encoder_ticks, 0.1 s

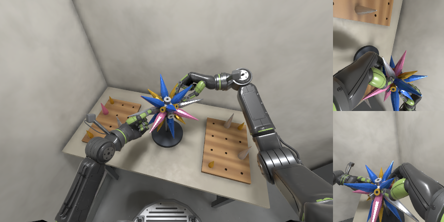R joints 37 19 -18 78 98 -78 -15, 500 -52 1001, -41 73 -55, 69 64 34, 12, tips 17 26 125, 16 61 124, 6 45 62, -10 43 56, -22 41 51. L joints -8 13 -14 124 29 -47 132, 455 68 950, 60 -78 18, -47 -16 87, 9, tips 14 -31 124, 15 -66 125, 6 -45 62, -10 -43 56, -22 -41 51. Torso joints 455. Base. Head 0 52. Camera 98 0 1417, 61 0 -79, 0 -100 0
2471,2268,1847,2934,3163,1160,1875,12,17,26,125,16,61,124,6,45,62,-10,43,56,-22,41,51,1958,2197,1890,3464,2381,1512,3553,9,14,-31,124,15,-66,125,6,-45,62,-10,-43,56,-22,-41,51,455,0,0,2048,2048,2639

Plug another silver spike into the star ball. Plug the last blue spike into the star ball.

2536,2242,1828,2824,3189,1093,1808,0,18,60,111,21,35,113,6,45,62,-10,43,56,-22,41,51,1913,2143,1867,3497,2229,1513,3634,0,19,-60,112,21,-35,112,6,-45,62,-10,-43,55,-21,-41,51,455,0,0,2048,2048,2640
